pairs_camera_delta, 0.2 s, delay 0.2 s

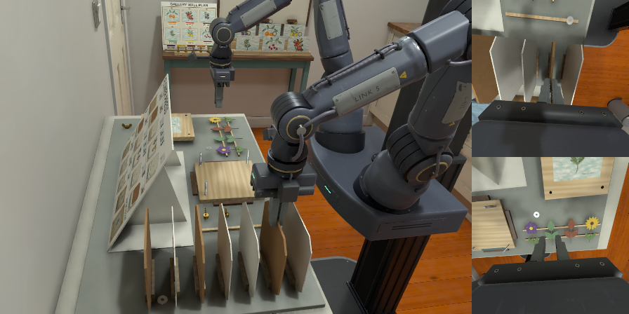R -57 -179 1209, -7 84 53, -18 -53 83, 20. L 80 122 737, -7 84 53, 98 -3 19, 3. Base. Camera 656, 7 -84 -53

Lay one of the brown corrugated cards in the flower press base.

R: position x=+0 y=+0 z=+0 | L: position x=+2 y=-25 z=-12 rotation rx=-0.2 ry=+0.0 rz=-0.1 grip=-3 | base forward=+0 left=+0 turn_left=+0.0
